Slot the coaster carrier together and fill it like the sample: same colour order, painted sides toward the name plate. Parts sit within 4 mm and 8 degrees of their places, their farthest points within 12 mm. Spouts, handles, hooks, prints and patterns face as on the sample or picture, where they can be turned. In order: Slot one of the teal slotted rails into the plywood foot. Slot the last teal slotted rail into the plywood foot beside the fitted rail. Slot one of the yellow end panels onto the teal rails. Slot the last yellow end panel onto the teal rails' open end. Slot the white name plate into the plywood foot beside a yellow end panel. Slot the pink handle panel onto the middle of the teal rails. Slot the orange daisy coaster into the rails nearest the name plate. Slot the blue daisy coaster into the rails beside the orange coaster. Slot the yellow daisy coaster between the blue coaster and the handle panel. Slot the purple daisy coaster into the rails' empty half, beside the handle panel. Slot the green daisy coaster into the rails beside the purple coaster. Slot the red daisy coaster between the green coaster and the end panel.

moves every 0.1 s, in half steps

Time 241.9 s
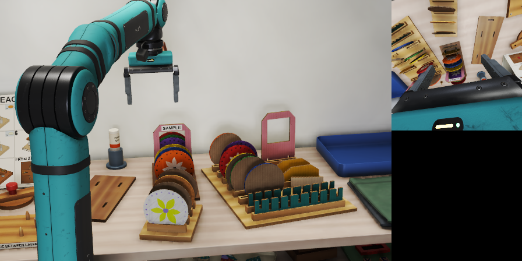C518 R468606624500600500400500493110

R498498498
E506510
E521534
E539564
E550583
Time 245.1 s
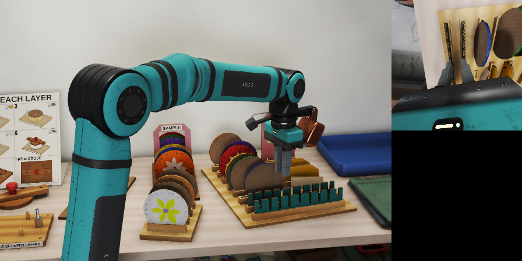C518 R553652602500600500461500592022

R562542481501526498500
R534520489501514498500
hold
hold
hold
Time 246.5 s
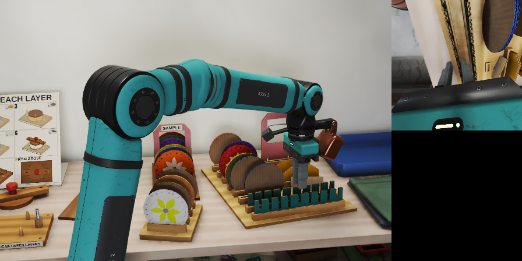C518 R561658600500600500473500596022

R499544498
R498552499500502500500
R498544499
R498528499
R499512498
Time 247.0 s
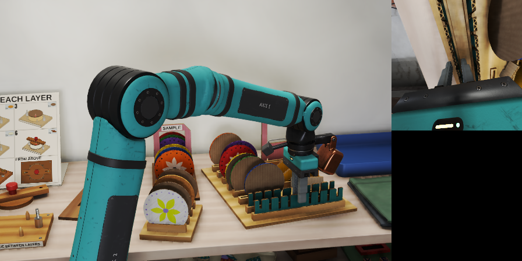C518 R561668600500600500474500596022

hold
hold
R499496498500500500478
hold
hold
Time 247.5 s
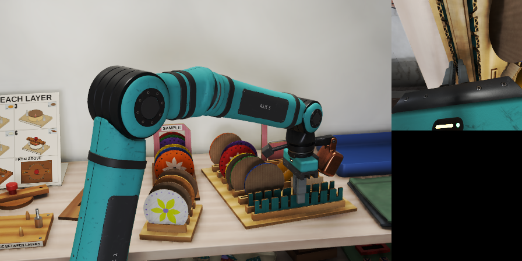C518 R561668600500600500473500596005

hold
R498494499
R498478499
R498456499
R499436498
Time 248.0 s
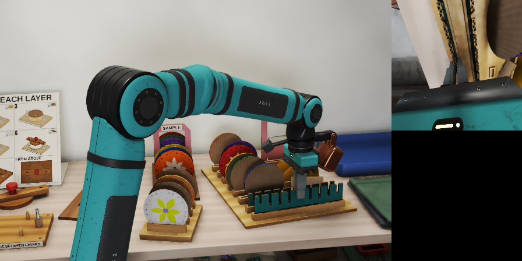C518 R561664600500600500473500596005

R494428498500498500500
R476432504500494500500
R453438512500490500500
R426432518500484500500
R409424524500478500500
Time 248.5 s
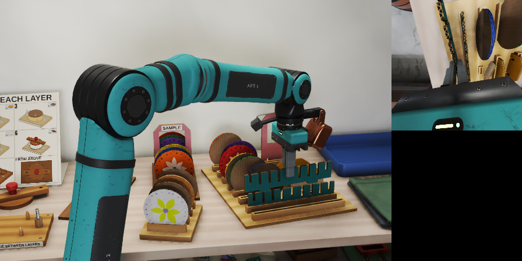C518 R552649602500600500466500594005

R399416525500472500500
R396418527500468500500
R390428529502464501500
R384442532502462501500
R378454532501460503500
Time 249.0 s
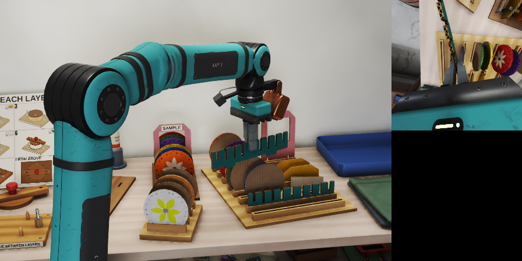C518 R528633609501600500443500582005

R374462532499460502500
R372468534499460502500
R371468534500460500500
R372468535501458501500
R371468534501458501500
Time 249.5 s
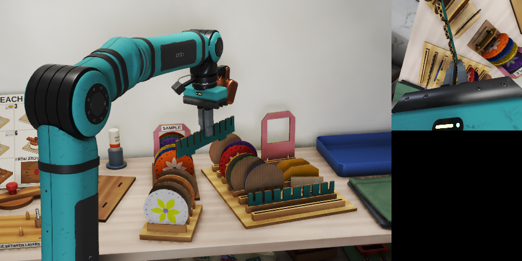C518 R499626617501600500420501559005

R371468534501458502500
R370468534501460502500
R372470535501460502500
R372474535501462502500
R371478535501466502500
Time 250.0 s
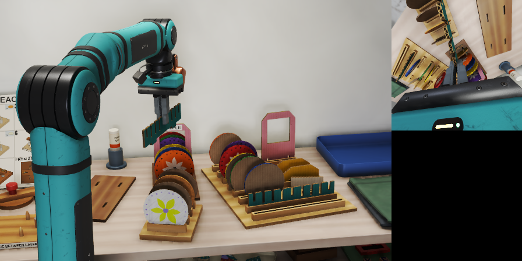C518 R470620625501600500405501532005

R370484535501472502500
R376502534501480502500
R388528531501486502500
R401562527
R413586524
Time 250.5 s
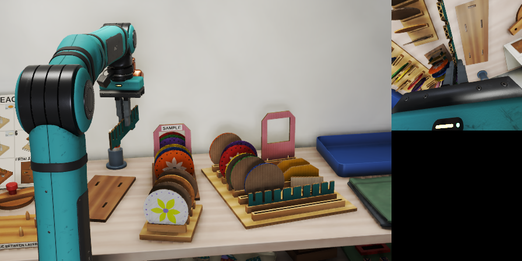C518 R445625632500600500402500519005

R419602522500500500500
R421606522
R420606520
R422604519
R424604519
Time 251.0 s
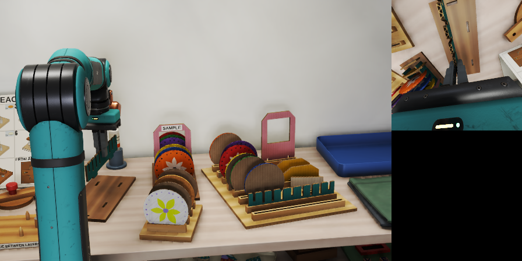C518 R427649638501600500402501519005

R427600520
R438582516
R455558511
R476530505
R492510500
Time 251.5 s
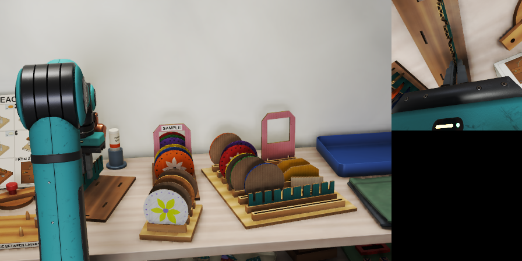C518 R416665641501600500402501519005

R498500498
R500498498
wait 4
R504498499
hold
hold
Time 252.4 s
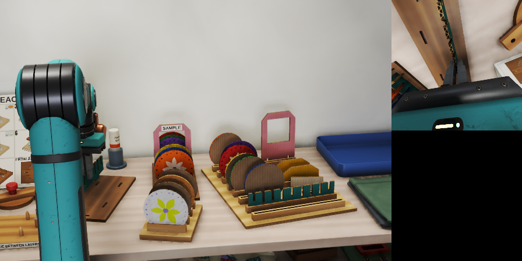C518 R416665641500600500402500519005

hold
R500506498498500490500
R500516498496500480500
R498520498495500474500
R496518499496500478500
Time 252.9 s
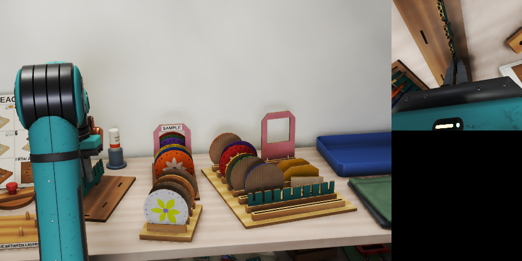C518 R416668641511599498403512519005

R492510500497500486500
R488506500
R492504500501500506500
R502506498503500514500
R507512497504500522500
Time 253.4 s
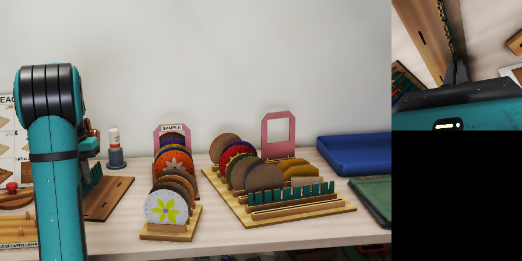C518 R415669641513599498403513519005

R512518498505500524500
R509526496504500520500
R507530497502500512500
R504528497
hold
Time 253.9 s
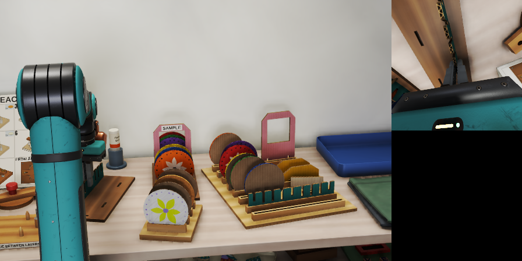C518 R416671641500600501402500519005

hold
R502512498
R499502496500500500510
R499498496500500500508
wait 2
R500492498
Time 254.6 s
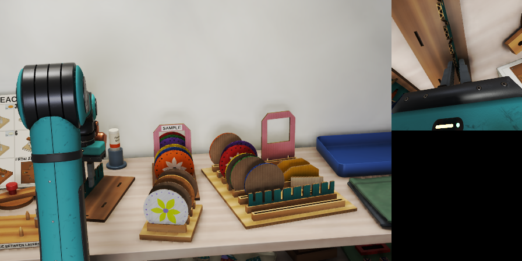C518 R416671641500600500402500519013

R500478498
R500460498
R502436498
R504426497
R519434494500504500500
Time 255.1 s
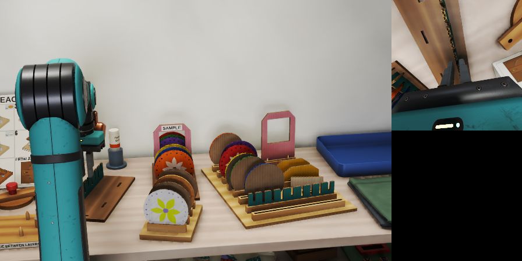C518 R416662641500600500402500519013

R539448491500510500500
R570454484498516500500
R594452480500520500509
R609446475500524500500
R615444474500526500500
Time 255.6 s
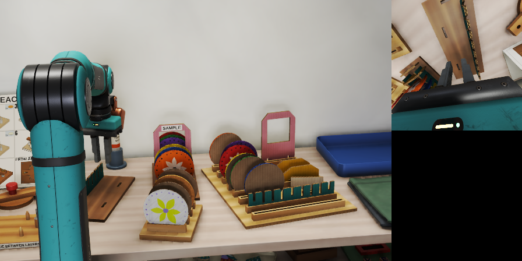C518 R429652638499600500404499529022

R615446473500526500500
R616452474499526498500
R619464474499526498500
R624476473499528498500
R626490473499528498500
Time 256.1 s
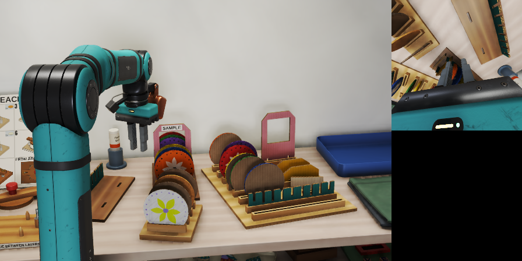C518 R455641632499600500412499548022

R626496471499528498500
R627500471501528497500
R627500472502528499500
R626502471502528499500
R627502471499528498500
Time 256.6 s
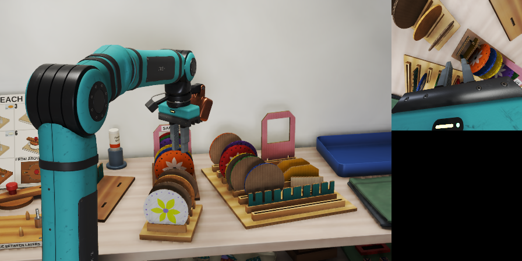C518 R487641626499600501426499568022

R626502471499528499500
R627502471499528499500
R626504471500528497500
R627504473500528497500
R625504471500528497500
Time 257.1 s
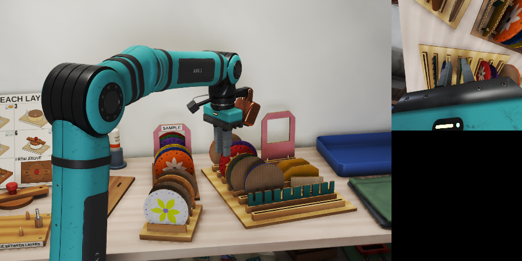C518 R516642620499600501443499582022

R624504471498528499500
R627504471498528499500
R626506472500528500500
R622510472501528498500
R614516473501526498500
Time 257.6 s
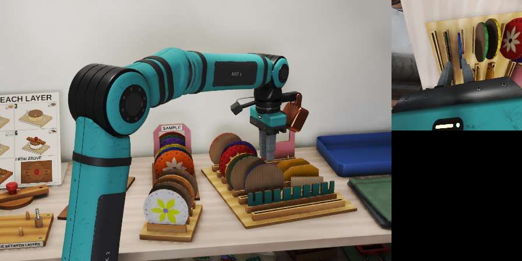C518 R544644614499600501463499593022

R591520478499520497500
R565520485499514497500
R532512493
R512504495501504498500
hold
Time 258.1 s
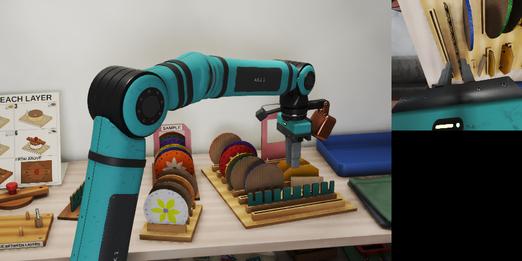C518 R558648611500600500473500596022

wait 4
R496496499
hold
hold
hold
R499512498
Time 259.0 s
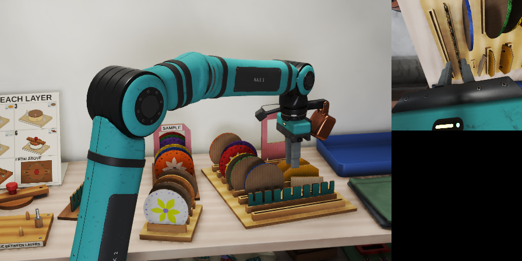C518 R558648611500600500473500596022

R499532498
R498560499
R496580499
R496582499500498500500
R499572498
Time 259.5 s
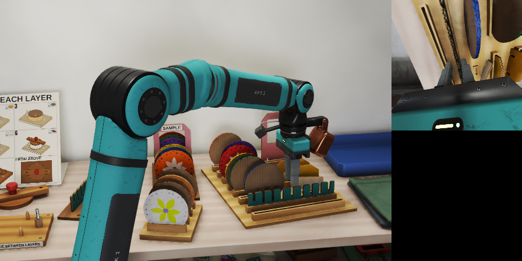C518 R558661611500600500473500596022

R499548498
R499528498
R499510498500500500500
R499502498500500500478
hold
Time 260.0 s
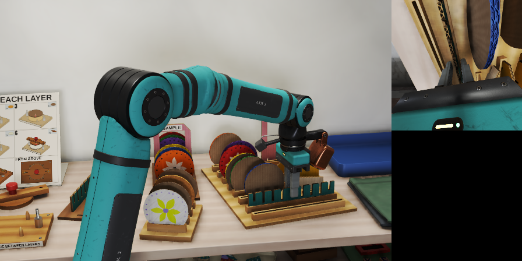C518 R558668611500600500472500596010

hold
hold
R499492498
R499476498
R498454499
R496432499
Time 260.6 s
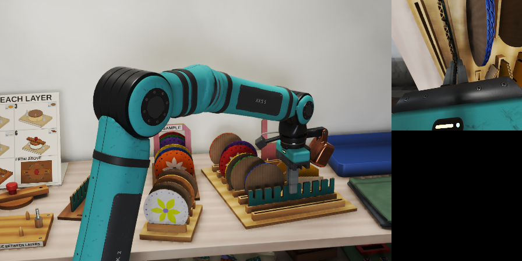C518 R558665611500600500472500596005

R492418500
R480410503500496500500
R467402505500492500500
R454392509500488500500
R441386509500484500500
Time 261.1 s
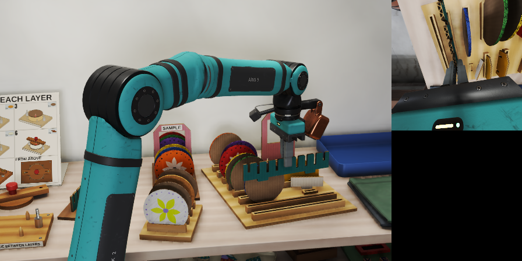C518 R553645612500600500468500595005

R422402514500476500500
R402424518499466502500
R384448524499458502500
R373464526500454500500
R366470526500452500500
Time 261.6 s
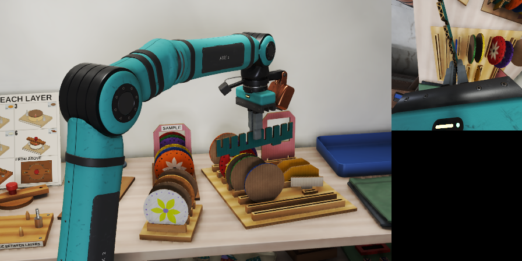C518 R531629617500600500445501583005

R365472526502450501500
R366472525500448503500
R367474527500450503500
R364472527501450501500
R364472528501450502500
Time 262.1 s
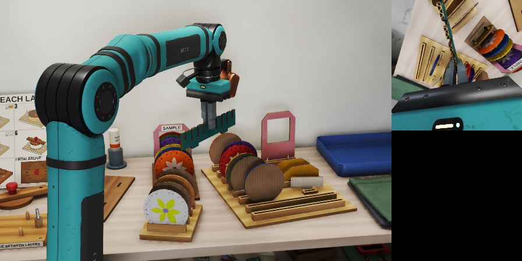C518 R501623623500600500417500555005

R364472526501450502500
R366472527500454500500
R365474527500460500500
R365476527501468502500
R366482526501478502500
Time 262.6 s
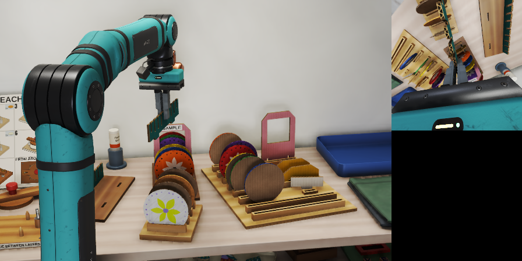C518 R471618629501600500403501524005

R372492526500488502500
R390526524500494502500
R412564519
R433598513
R445616510
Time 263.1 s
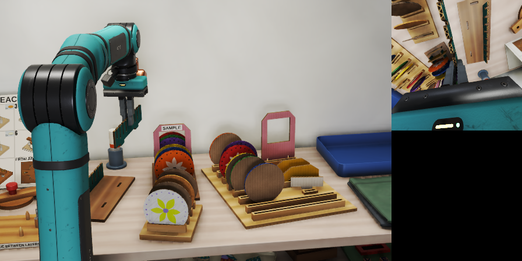C518 R448626634500600499402500518005

R451624509
R451628509
R450626507
R452620507
R462598505
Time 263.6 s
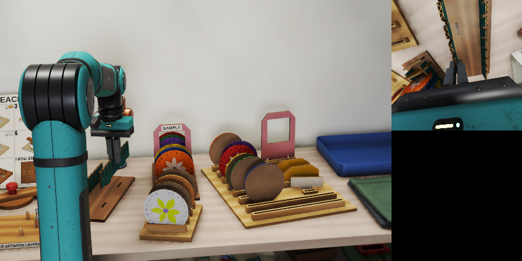C518 R437652636500600500402500518005

R472572505
R484538501
hold
hold
hold
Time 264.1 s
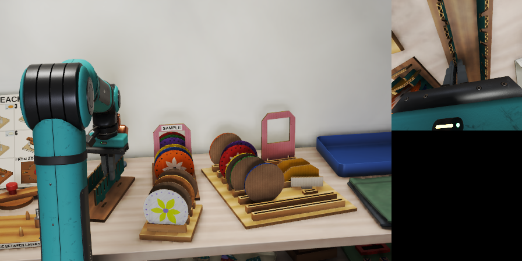C518 R433665637500600500402500518005

hold
hold
R502498498
hold
R502498500
R502498500
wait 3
R500508498502500510500
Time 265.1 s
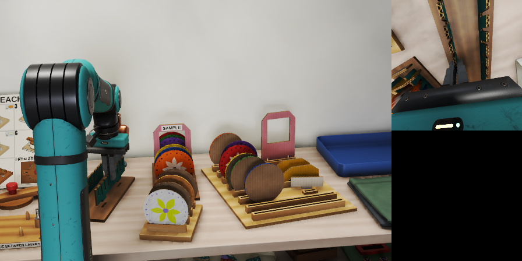C518 R433665638500600500402500518005

R500516498504500522500
R504522497505502526500
R506518497506502523500
R509510496505500515500
R511506496501500506500
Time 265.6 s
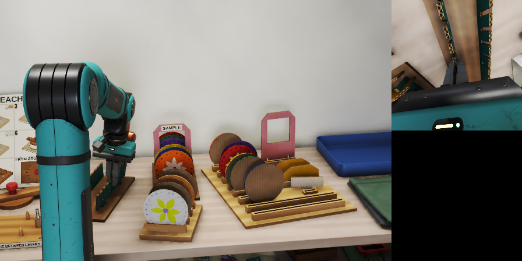C518 R434669637484599503403484519005

R507506497499500494500
R498506498497500484500
R492512500495500476500
R490518500495500476500
R490526500497500482500
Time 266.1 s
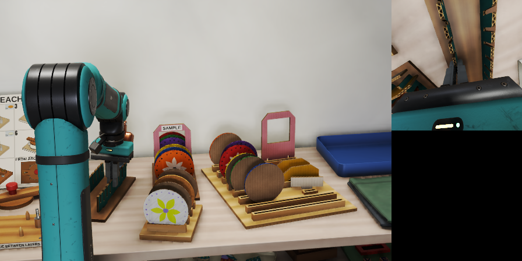C518 R434670637493600502402493519005

R494532499498500490500
R496530499
R498526498500500498500
hold
hold
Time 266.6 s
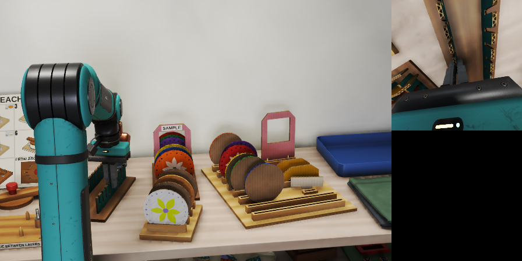C518 R434671637500600501402500519005

hold
R498514498
R498502498500500500510
R498498498498500500508
hold
R499492496
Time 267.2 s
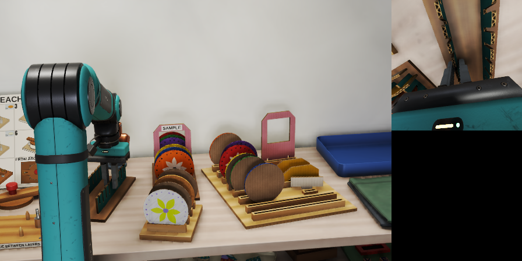C518 R433671638500600499402500519013

R499490496
R500476498
R500456498
R500434498
R504424499502498500500
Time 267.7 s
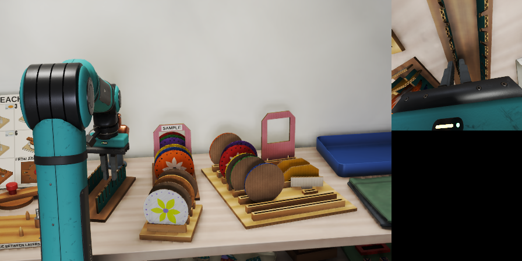C518 R433663637500600500402500519013

R520428500502490500500
R541434500500482500500
R567430500500472500500
R587422504500464500509
R603424504500456500500
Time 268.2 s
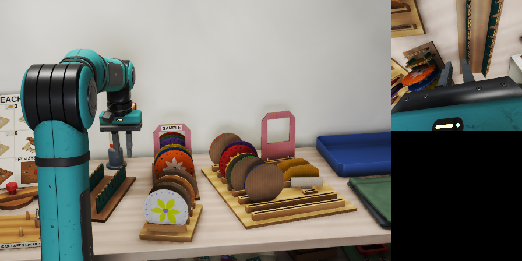C518 R446647638500600500400500500022

R612436504500452500500
R620460504500448500500
R628480505500446500500
R632496504498444498500
R634502504499442498500
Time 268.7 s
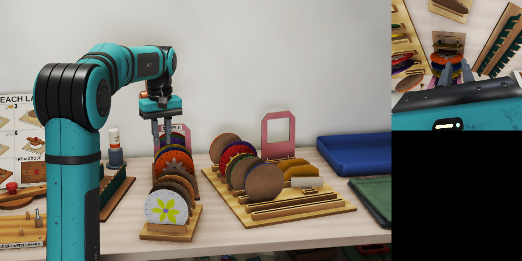C518 R474640640499600500409499459022

R635504505501442498500
R636502505501442498500
R634504503501442498500
R634504505500442497500
R633504505499442499500
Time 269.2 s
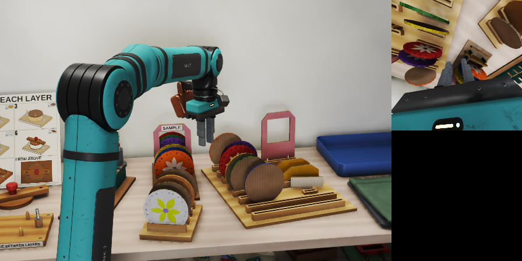C518 R505642641499600500436500423022

R633504506499442499500
R632506505500442500500
R631506503502442499500
R631514503501442497500
R629520505499444498500
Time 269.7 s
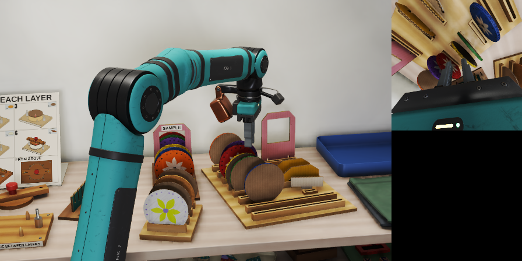C518 R535644643499600500476500403022

R626534505499446498500
R624544506500446498500
R621552505500448498500
R614550505500450498500
R594542501500458500500
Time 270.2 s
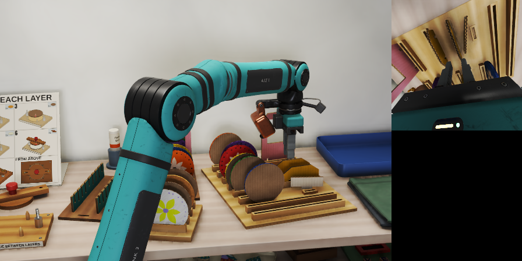C518 R563655644500600500517500401022

R566530501500470500500
R535514499500484498500
hold
hold
hold
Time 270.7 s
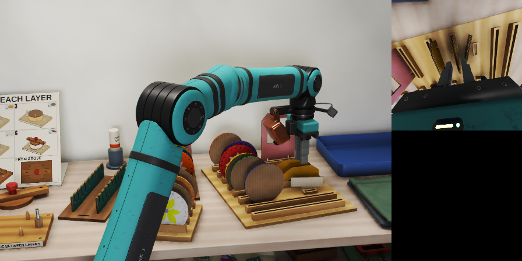C518 R570658644500600500527500404022

R498498499500500500500
R498500499
R499514498
R499530498
R499538498
